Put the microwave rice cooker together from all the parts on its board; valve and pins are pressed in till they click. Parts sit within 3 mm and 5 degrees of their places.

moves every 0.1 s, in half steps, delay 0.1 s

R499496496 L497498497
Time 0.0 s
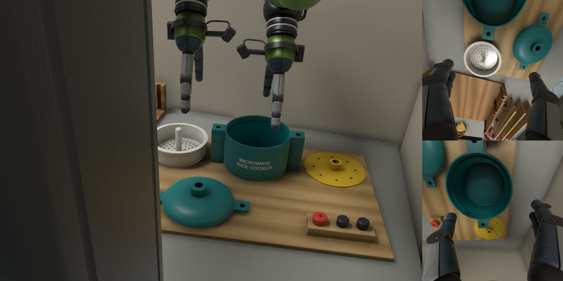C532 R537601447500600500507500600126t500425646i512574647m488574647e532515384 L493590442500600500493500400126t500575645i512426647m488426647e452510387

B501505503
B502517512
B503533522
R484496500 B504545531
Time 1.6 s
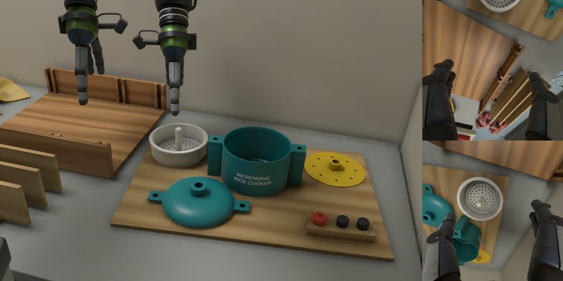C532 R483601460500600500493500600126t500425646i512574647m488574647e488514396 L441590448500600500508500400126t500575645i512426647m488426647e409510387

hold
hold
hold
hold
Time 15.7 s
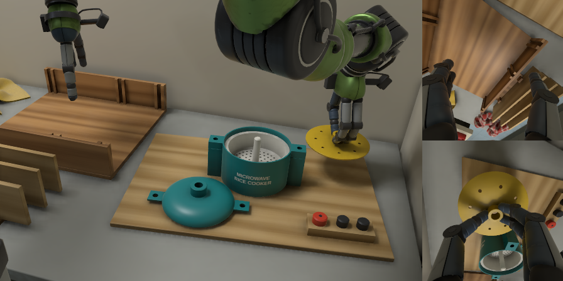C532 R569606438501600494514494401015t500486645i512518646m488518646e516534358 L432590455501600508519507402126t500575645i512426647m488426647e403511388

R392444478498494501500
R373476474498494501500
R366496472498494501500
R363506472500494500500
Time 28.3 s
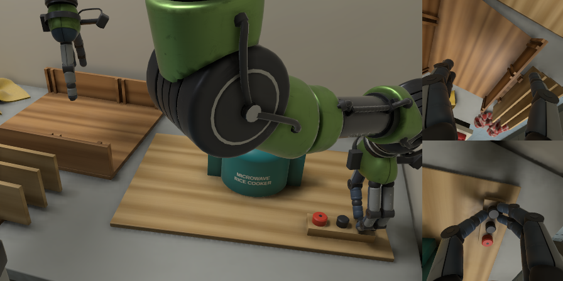C532 R572625389501599488514488402015t500483645i512516646m488514647e503541335 L432590455501600508518507402126t500575645i512426647m488426647e403511388

Rt500510496i500492497m500491496
R499496498t500521490i500484493m500483492
R499478498t500528484i500478489m500478489
R499454498t500526486
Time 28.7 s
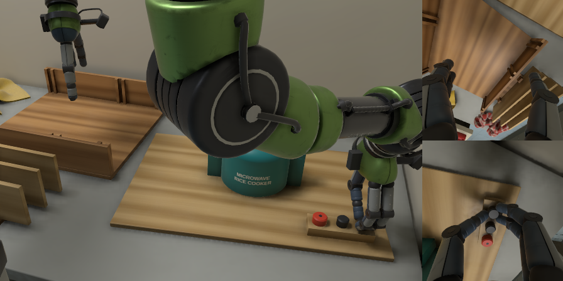C532 R572625389501599488514488402010t500486644i512514646m488512646e503541335 L432590455501600508518507402126t500575645i512426647m488426647e403511388

R495424504i500478490m500478490
R489404512i500477489
R478396529m500479490
R468402548
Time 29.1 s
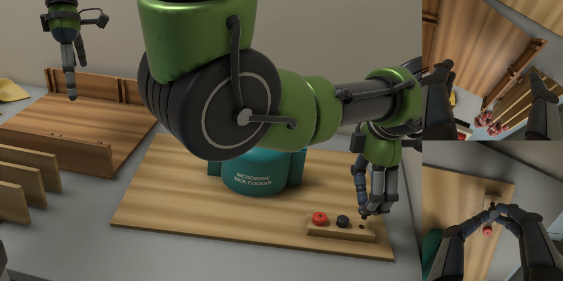C532 R571615389501599488514488402008t500487643i512514646m488510646e500541334 L432590455501600508518507402126t500575645i512426647m488426647e403511388

R455422570
R443444588
R437470598
R435486605
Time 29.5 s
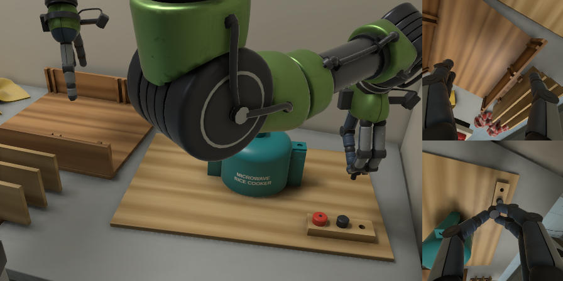C532 R563601402501599488514488402008t500487643i512514646m488510646e500541335 L432590455501600508518507402126t500575645i512426647m488426647e403511388

R435498605
R435502603
R443504588
R455504567
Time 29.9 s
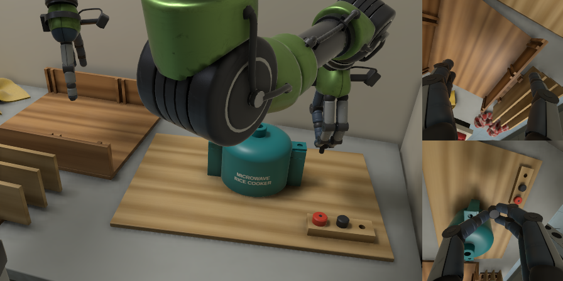C532 R553601419501599487514487402008t500487643i512514646m488510646e502541341 L432590456501600508518507402126t500575645i512426647m488426647e403511388

R473500539
R486500517
hold
R497498500
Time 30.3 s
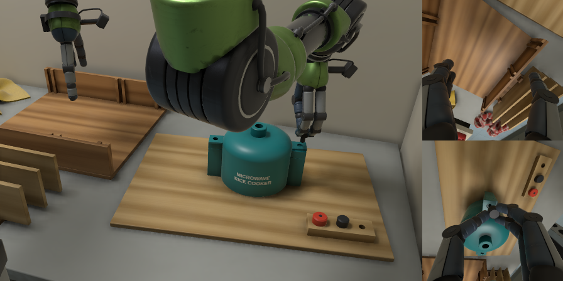C532 R549601426501599488514487402008t500487643i512514646m488510646e502540343 L432591456501600508518507402126t500575645i512426647m488426647e403511388

hold
hold
R497502497497500500500
R496506495493500498500
R496510495
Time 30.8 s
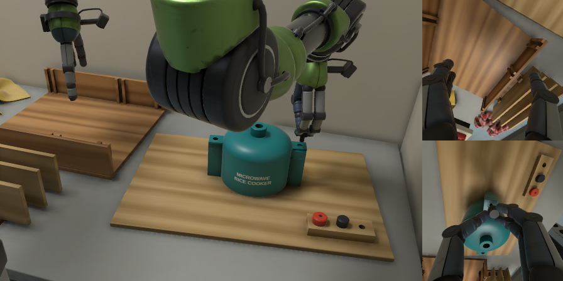C532 R548602426501599487514487402008t500487643i512514646m488510646e503540344 L432590456501600508518507402126t500575645i512426647m488426647e403511388

R496510495
R497510497
R497508497
R497504500
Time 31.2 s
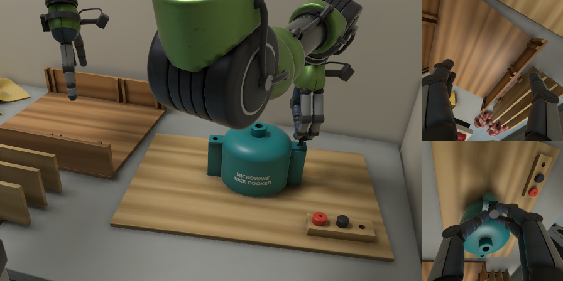C532 R548603426502599485514485402008t500487643i512514646m488510646e503540344 L432590456501600508518507402126t500575645i512426647m488426647e403511388

R498502501
Rt500524487i500476488m500481490
R497502500
R499504498
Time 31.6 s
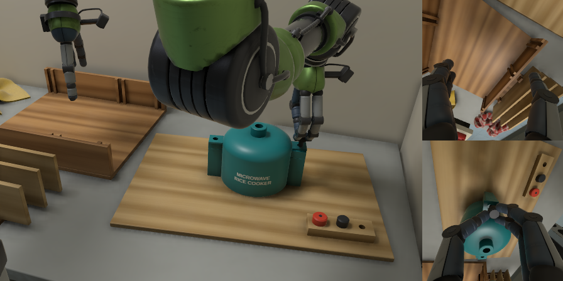C532 R548604426502599485514485402008t500487643i512514646m488510646e503540345 L432590455501600508518507402126t500575645i512426647m488426647e403511388

R499508498
R499514498
R497520497
R497528497498500501500
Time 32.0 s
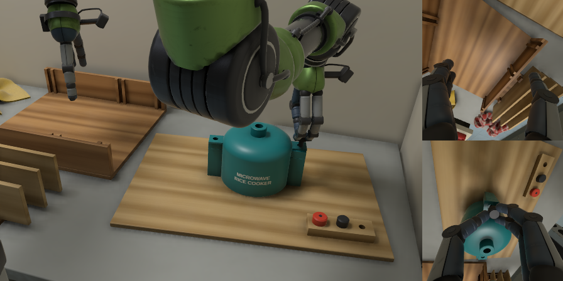C532 R548604427502599485514485402008t500487643i512514646m488510645e503540345 L431590455502600508518507402126t500575645i512426647m488426647e403511388

R497534497t500524487i500478490m500480490
R499540496
R498544494
R498544494
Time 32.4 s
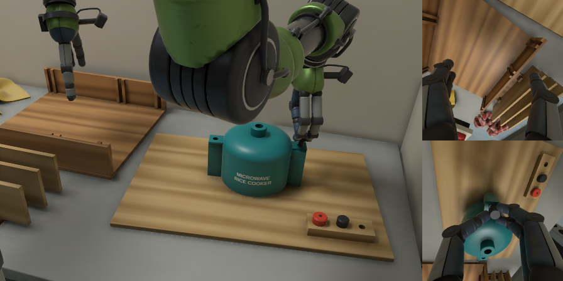C532 R548605427502599485514484402008t500488642i512515645m488511645e504539346 L431590455502600508518508402126t500575645i512426647m488426647e403511388

R499540493
R498526488
R497514487
R497512487
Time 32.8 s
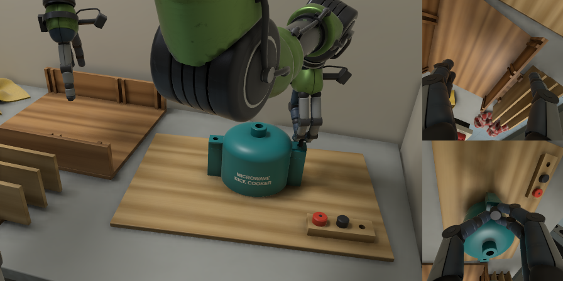C532 R548606428502599484514484402007t500489641i512516645m488511644e504539347 L431590455502600508519507402126t500575645i512426647m488426647e403510389

R498512488
hold
hold
R498506491
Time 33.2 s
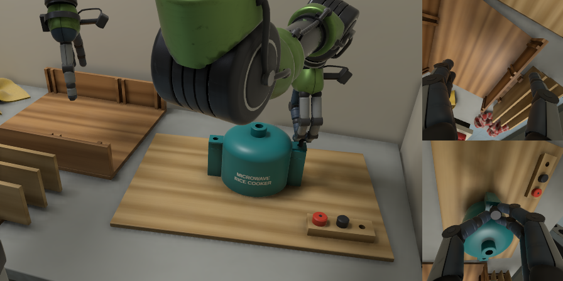C532 R548605428502599484514484402007t500489641i512517646m488511644e504540346 L431590456502600508519507402126t500575645i512426647m488426647e403511388

R498500491
R499498493
R499500496
hold
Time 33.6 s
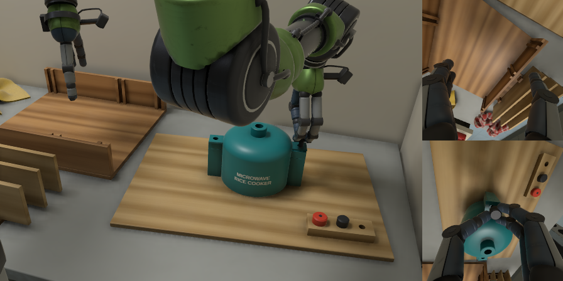C532 R548605427502599484514484402007t500489642i512517646m488511645e503540345 L432590456501600508518507402126t500575645i512426647m488426647e403511388

R497504497
R497510497
R497514497
R497516497
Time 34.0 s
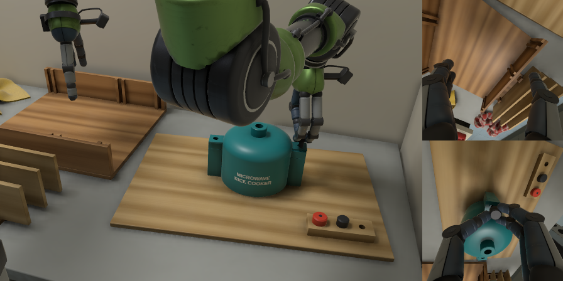C532 R548605427502599484514484402007t500489642i512517646m488511645e503540346 L432590455501600508518507402126t500575645i512426647m488426647e403511388

hold
hold
hold
R499506496
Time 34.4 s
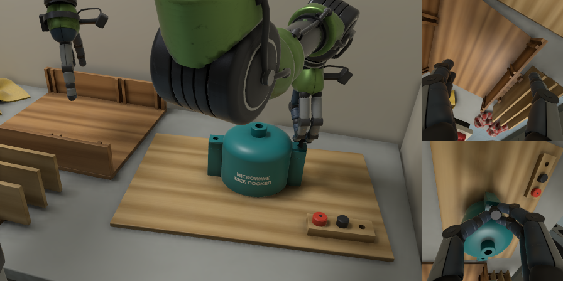C532 R548605427502599484514484402007t500489642i512517646m488511645e504540346 L431590455502600508518507402126t500575645i512426647m488426647e403511388

R499500496
R498498494
hold
R495502494
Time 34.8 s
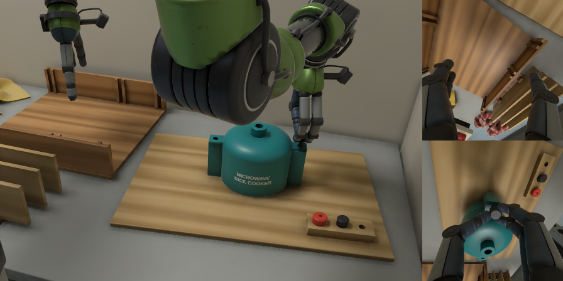C532 R548605427502599484514484402007t500489642i512517646m488511645e504540346 L431590456501600508518507402126t500575645i512426647m488426647e403511388

R496504495
R496510495
R496514495
R496516495
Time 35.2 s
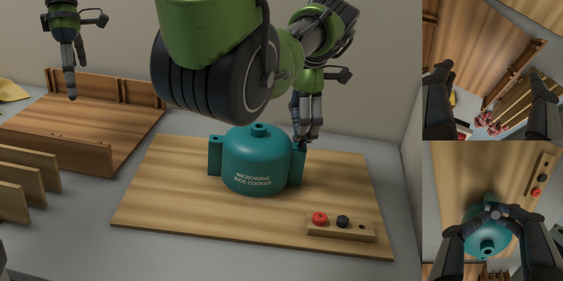C532 R548605427502599484514484402007t500489642i512517646m488511645e503540345 L432590455501600508519507402126t500575645i512426647m488426647e403511388

hold
hold
hold
R498506494
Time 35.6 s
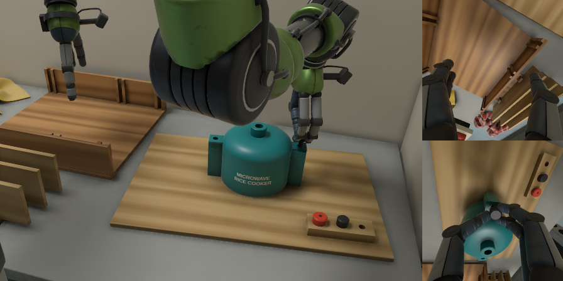C532 R548605427502599484514484402007t500489642i512517646m488511645e503540346 L431590455502600508518507402126t500575645i512426647m488426647e403511388

R498500494
R500498494
R502500496
R502502496
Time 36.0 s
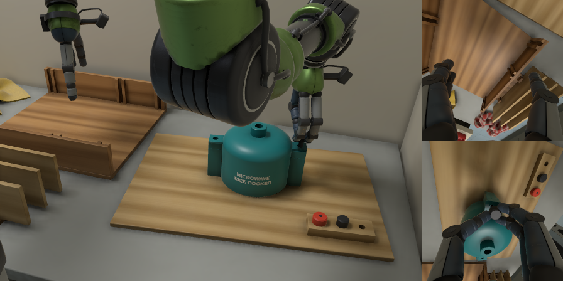C532 R548605427502599484514484402007t500489642i512517646m488511645e503540345 L432590456501600508518507402126t500575645i512426647m488426647e403511388

R502504496
R499510496
R500514497
R499516496
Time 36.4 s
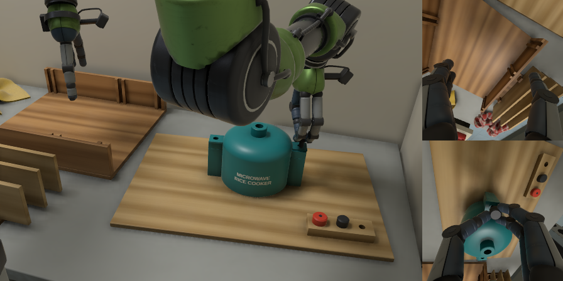C532 R548605427501599484514484402007t500489642i512517646m488511645e504540346 L431590455502600508519507402126t500575645i512426647m488426647e403511388

hold
hold
hold
R500506494
